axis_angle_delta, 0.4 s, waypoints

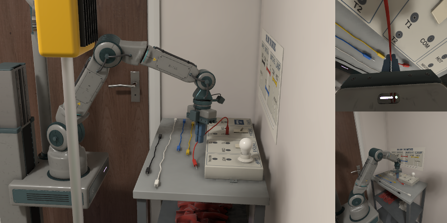R 569 -1 926, -6 -6 -100, 71 -70 0, 3. Base. Camera 595 -1491 1482, -9 95 -29, 100 10 0

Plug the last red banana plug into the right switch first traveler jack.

position: -0.8 0.6 -0.2; rotation: 0.00 0.00 -1.00 3.5; gripper: 0.0
